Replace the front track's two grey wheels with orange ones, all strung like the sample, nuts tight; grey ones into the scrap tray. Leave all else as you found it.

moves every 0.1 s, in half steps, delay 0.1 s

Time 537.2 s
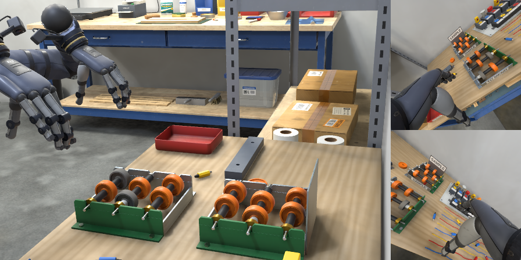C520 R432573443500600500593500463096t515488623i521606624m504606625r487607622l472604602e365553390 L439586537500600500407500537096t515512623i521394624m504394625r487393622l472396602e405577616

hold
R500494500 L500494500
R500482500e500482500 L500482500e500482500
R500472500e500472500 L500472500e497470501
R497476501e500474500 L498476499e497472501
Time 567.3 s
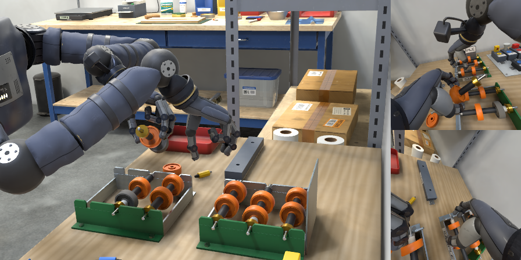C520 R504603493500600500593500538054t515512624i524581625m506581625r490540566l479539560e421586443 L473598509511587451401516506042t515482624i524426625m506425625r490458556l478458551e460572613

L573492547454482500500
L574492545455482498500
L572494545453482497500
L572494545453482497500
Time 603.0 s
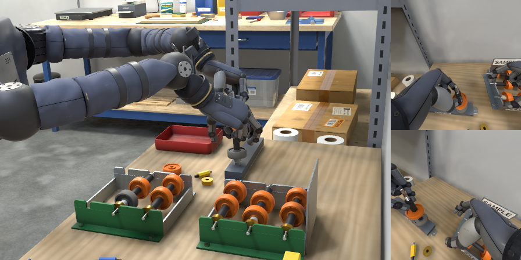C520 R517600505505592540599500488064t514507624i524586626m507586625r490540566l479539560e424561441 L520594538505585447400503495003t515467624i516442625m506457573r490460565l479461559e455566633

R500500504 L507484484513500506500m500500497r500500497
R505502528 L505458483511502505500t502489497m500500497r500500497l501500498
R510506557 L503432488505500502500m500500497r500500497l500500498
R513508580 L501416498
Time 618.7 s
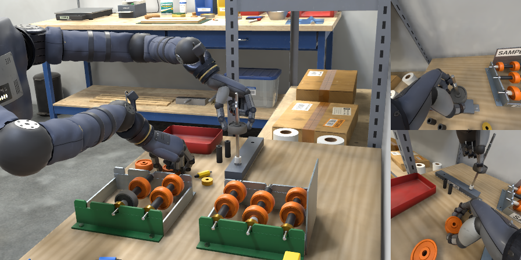C520 R480631538500591541600500500043t515517624i524575626m507575625r490540566l478539559e424578444 L521600535502589455400500494027t515483624i515426625m506456569r490460562l479461555e457569627

Rt500512498r500500497l501501497 L500400500m500500497r500500497l500500498
Ri499493498m500494499r500500497l501501497 L500414500
Rr500500497 L500434500m500500497r500499498l500499498
R500498500i500493499r500500497l500500498 L500448500
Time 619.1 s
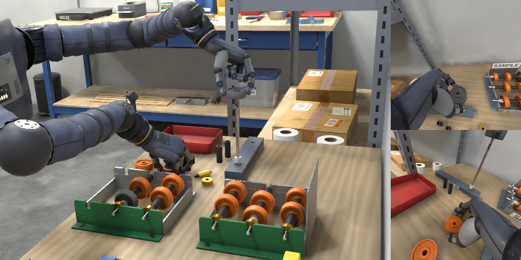C520 R479631538500591541600500500041t515519624i524574625m507576625r490540562l479540555e424578444 L521579535502589455400500495027t514483624i515426625m506456566r490460558l479460553e458558625

R500480500e504482500 L498454504500498500500
R503458499r500500497l500500498e507466499 L494464513500494500500t502488499m500499499r499499499l500499499
R515432496500502500500 L481506538500476500500
R530414491 L467548564500460500500
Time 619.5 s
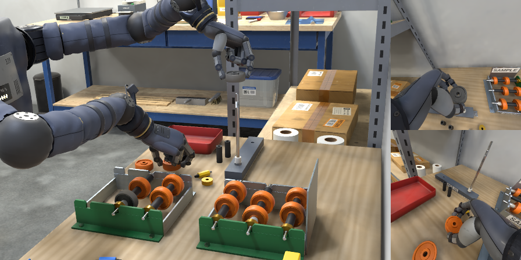C520 R480625538500591541600500500041t515519624i524574625m507575625r490540559l479540553e425575444 L520571537504589455401500490027t515483624i515426625m506456563r490459557l478459551e458554624

R551410483498504499500i499494499r500501498l500501498 L463570580500452500500t501488498r500499499e480520557
R567412477498506499500 L462574582500450500500
R573414473500506500500e510448511 L460576581500450500500
R573414473500506500500t501512498m499495499r499502499l500501500e510450513 L461576579502450501500
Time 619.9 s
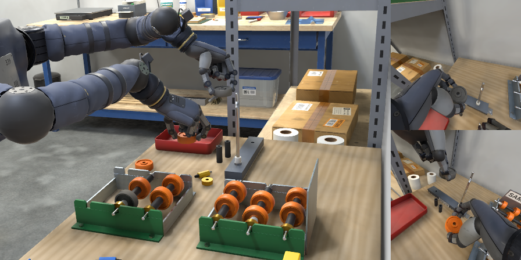C520 R492605534501592540600500496041t515519624i524574625m507575625r490541557l478541551e427564444 L512586554521589459411500455027t515483624i515426625m506455563r490458556l478459551e454558636

R573414473501506498500e513454521 L460576581502448501500
R575416474500506500500 L460576581500448500500
R575414474500506500500 L463576580499448502500
R570416474501506498500 L464574578501450503500
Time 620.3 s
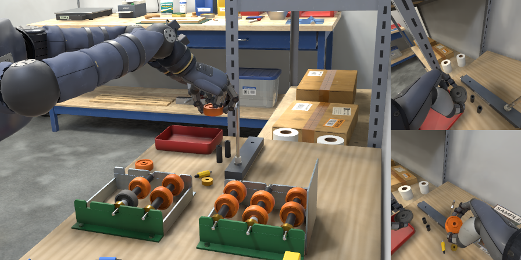C520 R509586528503591540600500492041t515519624i524574625m506575625r490543556l478542551e430554449 L504603572535589470435500424027t515483624i515426625m506455563r490458556l478459551e449565644

R557434479501506498500 L467562564502460501500
R540452485 L478544545502470501500
R521474492 L490524524502484501500
R506492496498502499500 L497508507
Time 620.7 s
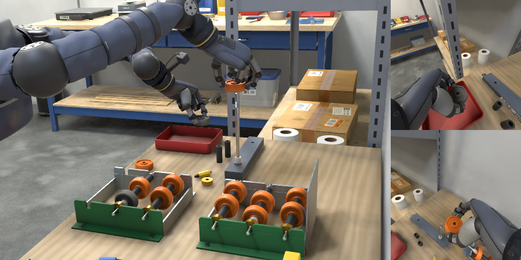C520 R520573524504591541599500489041t515519624i524574625m506575625r490543556l478542551e433548456 L499615586541589481458500409027t515483624i515426625m506455563r490458556l478459551e446572648

hold
hold
hold
hold
R500504524 L498526495e502502496
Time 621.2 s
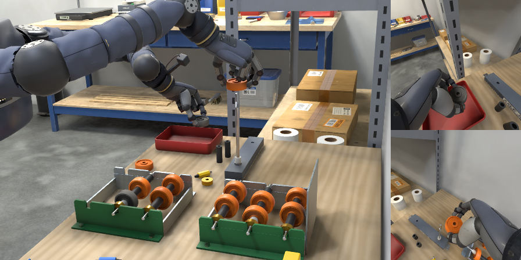C520 R521573524505592540599500488041t515519624i524574625m506575625r490543556l478542551e433547457 L498615586541589482458500409027t515483624i515426625m506455563r490458556l478459551e446573648

R501510546 L496550489500502500500
R503516547 L496558494
R503518534 L498556499t500488498r500499499
R502518516 L501540498
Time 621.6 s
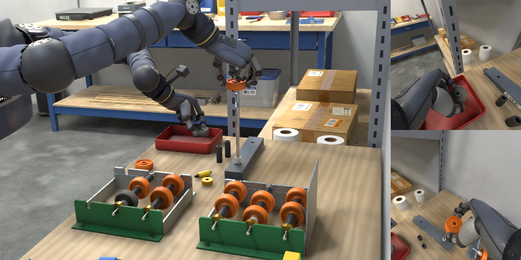C520 R521575531505592540599500488041t515519624i524574625m506575625r490543556l478542551e435547462 L498624585541589481458500409027t515483624i515426625m506455563r490458556l478459551e446576647

R498518504 L499524497
R498516499 L498510499
R498514499
R500508500 L499500502
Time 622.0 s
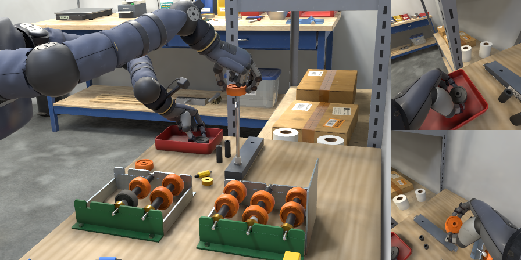C520 R521579534505592540599500488041t515519624i524574625m506575625r490543556l478542551e436549463 L498630584541589481458500409027t515483624i515426625m506455563r490457556l478459551e445579646

hold
hold
hold
R499522502e499504497 L500500500t500494499i501506499
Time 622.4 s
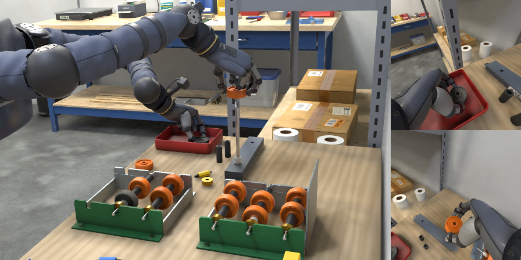C520 R521580534505592540599500488041t515519624i524574625m506575625r490543556l478542551e436550463 L498630584541589481458500409027t515483624i515426625m506455563r490457556l478459551e445579646

R500546504498500499500 L500502500t500499500i500501500
R503568503 Lt500501500i500498500
R502586501 L500496500t500503500i500497500
R500596500 L500478500t500504500i500497500
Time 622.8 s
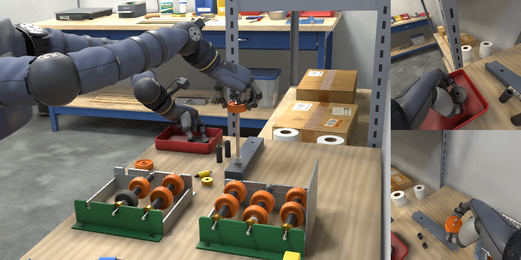C520 R522592534505592539599499488041t515519624i524574625m506575625r490543556l478542551e436554462 L498630585541589481458500409030t515484624i515424625m506455563r490457556l478459551e445579646

R500596500e497544497 L501458498500502500500t500506500i500493500m500501503r500501502l500501501
R498590499e501538503 L508450492500512500500m500500506r500502506l501503503
R498580499 L515454487500524500500t500502500m500501507r500502506l500502505
R500558500 L524470480500534500500i500499500m500500506r500503504
